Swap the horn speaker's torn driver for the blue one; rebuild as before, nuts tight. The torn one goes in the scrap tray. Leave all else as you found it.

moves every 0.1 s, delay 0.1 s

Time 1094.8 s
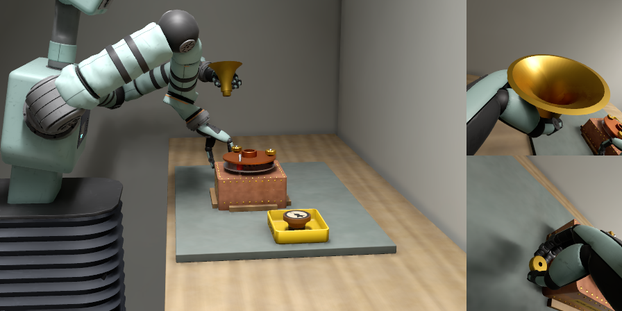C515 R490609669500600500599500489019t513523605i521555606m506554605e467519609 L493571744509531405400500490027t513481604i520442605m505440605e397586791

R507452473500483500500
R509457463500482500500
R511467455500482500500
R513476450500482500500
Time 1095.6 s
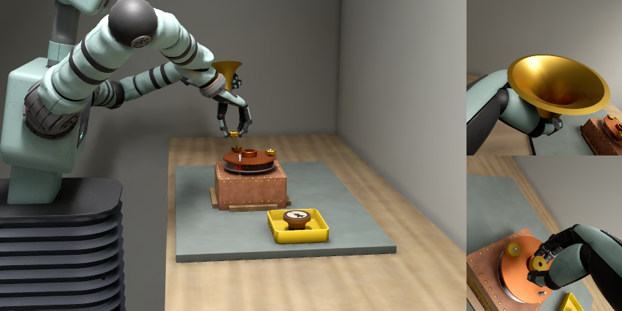C515 R500586634500600500591500541019t513523605i521555606m506554605e450519558 L493571744509531405400500490027t513481604i520442605m505440605e397586791

R505512479500492500500
R502513489499495500500
R500508495
hold
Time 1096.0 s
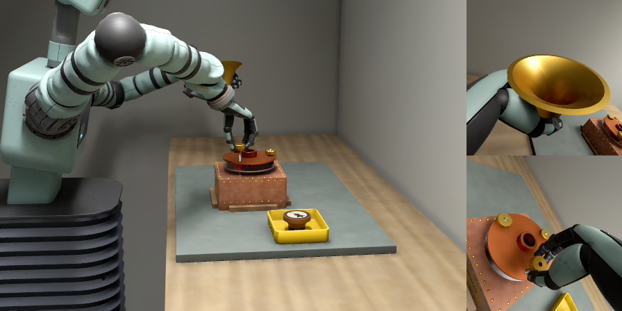C515 R502591627500600500586500550019t513523605i521555606m506554605e448524552 L493571744509531405400500490027t513481604i520442605m505440605e397586791

hold
hold
hold
R499499499
R499501499
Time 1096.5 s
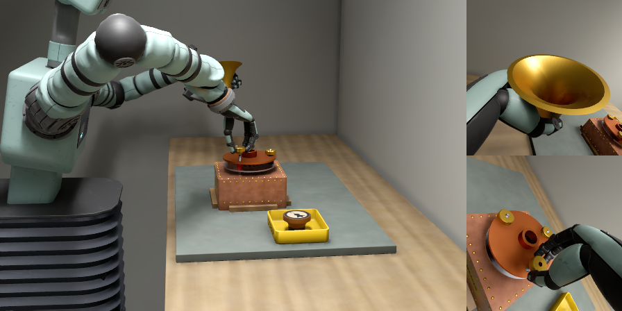C515 R502592626500600500587500550019t513523605i521555606m506554605e448524553 L493571744509531405400500490027t513481604i520442605m505440605e397586791

R499503499t501516496
R499504499
R499504499
hold
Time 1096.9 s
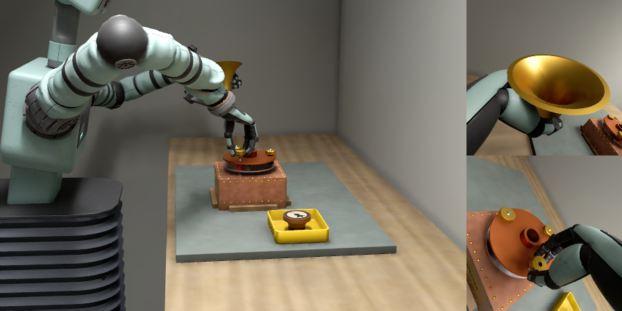C515 R503594626500600500587500550019t513523605i521555606m506554605e449524553 L493571744509531405400500490027t513481604i520442605m505440605e397586791

hold
hold
R499500500t501521493i498489497m499491497
R499502500t501522492i498489496
R499502499i498488496m499490496
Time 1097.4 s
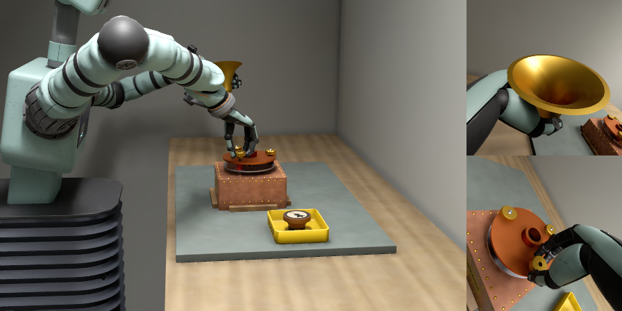C515 R503595627500600500587500550018t512524605i521554606m505554605e450525553 L493571744509531405400500490027t513481604i520442605m505440605e397586791

R499502499501499500500t502516495i498491497m500492497
R498501499t501505499i499497499m500497499
R498499499500504500500t501499500i500501500m500501500
R498499499500525501500
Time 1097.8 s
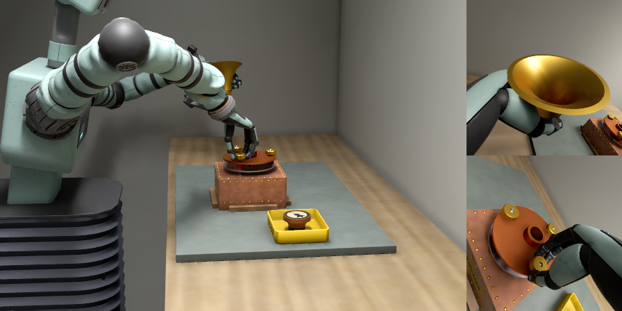C515 R502596627500600500587500549020t512523605i520556606m505555606e450525553 L493571744509531405400500490027t513481604i520442605m505440605e397586791

R498499500500546501500
R498499500500555500500e521481542
R499498500499557499500t500501500
R499498500499558499500m500498499
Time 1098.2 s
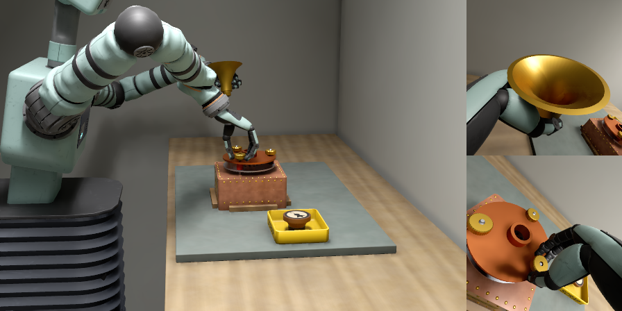C515 R502596627499600501597501474022t512522605i521556606m505557606e457518569 L493571744509531405400500490027t513481604i520442605m505440605e397586791

R499498500499558500500
R499498499499557500500i500498500m501498499
R498499499500557500500m501498500
R498499500500558500500m500497500
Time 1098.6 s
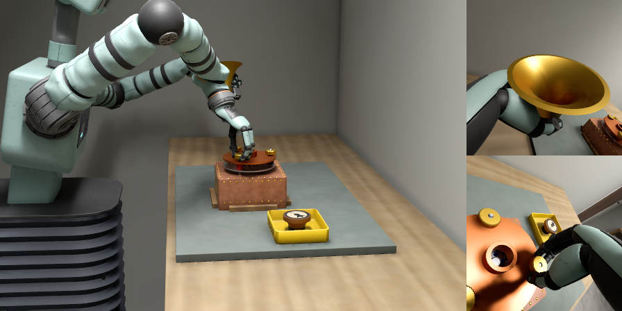C515 R502596627500600501542501409022t512522605i521556606m506556605e465518587 L493572744509531405400500490027t513481604i520442605m505440605e397586791

R499499500499558500500t501502500i499499500
R499499499500557500500
R499499499500556500500t502503500m500497499
R499499499500556500500t502503499
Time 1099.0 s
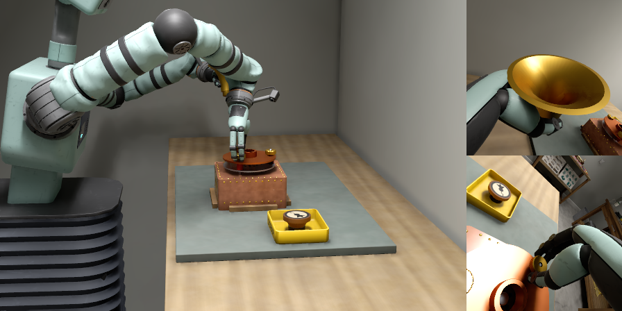C515 R503596627500600500456500410022t512522605i520556606m505556606e470524595 L493571744509531405400500490027t513481604i520442605m505440605e397586791

R499499499500556500500
R499500499501556500500i500498499m500497498
R499500498501556500500
R499499498500556500500i500497499
